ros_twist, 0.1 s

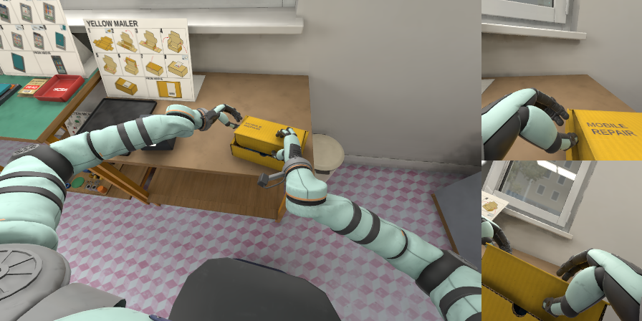R 520 19 809, 52 43 -74, 85 -13 52, 39, tips 13 15 104, 18 66 106, 4 67 105. L 600 158 789, 14 -74 -66, -98 -19 0, 22, tips 13 -22 105, 18 -57 105, 4 -56 105. Base. Head 14 45. Camera 197 21 1243, 49 17 -86, 24 -97 -6

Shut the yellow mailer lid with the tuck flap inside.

right_twist: {linear: {x: -0.032, y: 0.011, z: -0.011}, angular: {x: -0.04, y: -0.29, z: 0.01}}
right_gripper: {position: 0.023}
right_thumb: {thumb_x: 0.000, thumb_y: 0.000, thumb_z: 0.000}
right_index: {index_x: 0.000, index_y: 0.000, index_z: 0.000}
right_middle: {middle_x: 0.000, middle_y: 0.000, middle_z: 0.000}
left_twist: {linear: {x: 0.005, y: 0.002, z: 0.012}, angular: {x: 0.00, y: 0.00, z: 0.00}}
left_gripper: {position: 0.030}
left_thumb: {thumb_x: -0.009, thumb_y: 0.004, thumb_z: -0.007}
left_index: {index_x: 0.000, index_y: 0.000, index_z: 0.000}
left_middle: {middle_x: 0.000, middle_y: 0.000, middle_z: 0.000}
cmd_vel: {linear: {x: 0.000, y: 0.000}, angular: {z: 0.00}}
head: {pan: 0.00, tilt: 0.00}
